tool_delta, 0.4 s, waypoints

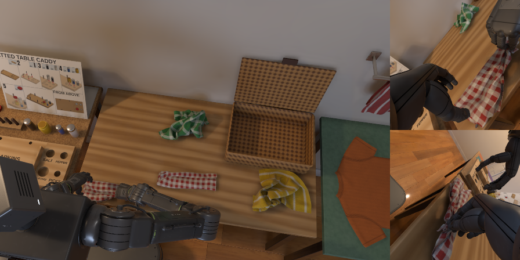R -286 1372 379, 4 97 25, -99 0 15, 0, tips 13 39 105, 18 44 106, 3 40 106, -10 38 102, -23 40 92. L -450 1319 401, 0 100 0, -41 1 -91, 49, tips 13 -9 104, 17 -70 105, 3 -70 106, -10 -70 102, -23 -72 92. Base. Camera 1420, 1 89 45, 100 -1 0

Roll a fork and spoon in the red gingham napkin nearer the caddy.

R485501480t501515494i499490496m501494497l500500500 L500500500500500500501t500500500i500500500m500500500r500500500l500500500 B500500500
